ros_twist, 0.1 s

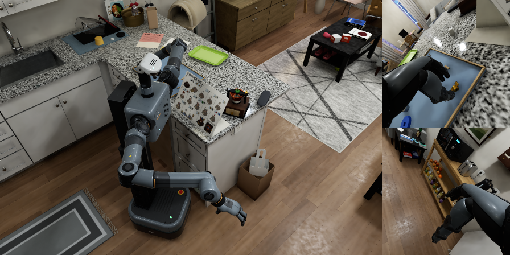R 627 -446 228, 0 0 -100, 100 7 0, 96, tips 16 -13 122, 29 106 123, 6 107 124, -18 107 121. L -96 593 53, 0 0 -100, -82 -57 0, 36, tips 17 -21 124, 26 -73 124, 6 -73 124, -13 -40 67. Base. Camera 686 -1133 1494, -23 66 -71, 95 30 -2

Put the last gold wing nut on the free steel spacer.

right_twist: {linear: {x: 0.000, y: 0.000, z: 0.000}, angular: {x: 0.00, y: 0.00, z: 0.00}}
right_gripper: {position: 0.096}
right_thumb: {thumb_x: 0.000, thumb_y: 0.000, thumb_z: 0.000}
right_index: {index_x: 0.000, index_y: 0.000, index_z: 0.000}
right_middle: {middle_x: 0.000, middle_y: 0.000, middle_z: 0.000}
right_ring: {ring_x: 0.000, ring_y: 0.000, ring_z: 0.000}
left_twist: {linear: {x: -0.003, y: -0.004, z: -0.005}, angular: {x: 0.00, y: 0.00, z: 0.13}}
left_gripper: {position: 0.036}
left_thumb: {thumb_x: 0.000, thumb_y: 0.000, thumb_z: 0.000}
left_index: {index_x: 0.000, index_y: 0.000, index_z: 0.000}
left_middle: {middle_x: 0.000, middle_y: 0.000, middle_z: 0.000}
left_ring: {ring_x: 0.000, ring_y: 0.000, ring_z: 0.000}
cmd_vel: {linear: {x: 0.000, y: 0.000}, angular: {z: 0.00}}
